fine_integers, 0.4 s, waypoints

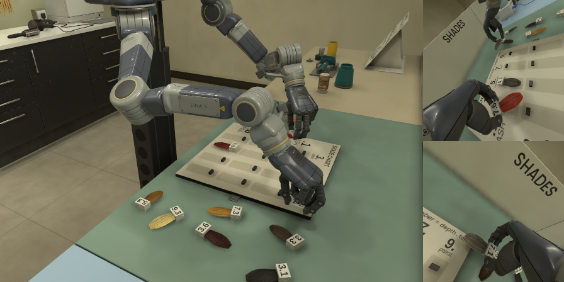R 678 -337 69, 0 0 -100, 100 8 0, 27, tips 15 24 124, 24 66 126, 7 66 126, -10 42 56, -22 42 51. L 537 -25 69, 1 1 -100, -77 64 0, 27, tips 15 -25 124, 24 -67 125, 6 -67 125, -10 -43 56, -22 -42 51. Base. Camera 852 -889 524, -52 71 -48, 81 59 -2
67821,-33654,6912,-21249,-23136,78,2670,1533,2412,12420,2400,6610,12554,671,6554,12553,-1041,4236,5590,-2182,4154,5082,53666,-2534,6901,-13358,28341,89,2676,1505,-2514,12404,2406,-6674,12511,637,-6705,12494,-1001,-4295,5556,-2197,-4196,5055,0,0,0

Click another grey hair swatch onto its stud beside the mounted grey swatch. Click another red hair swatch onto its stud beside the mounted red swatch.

65846,-24080,6943,-11564,-29220,15,1207,1716,4406,11847,2269,5653,12305,557,5539,12211,-1064,4260,5562,-2139,4152,5076,47472,-11729,6961,-8302,30258,60,1188,1725,-4423,11873,2281,-5733,12240,592,-5797,12173,-1014,-4322,5548,-2141,-4153,5071,-2,1,0
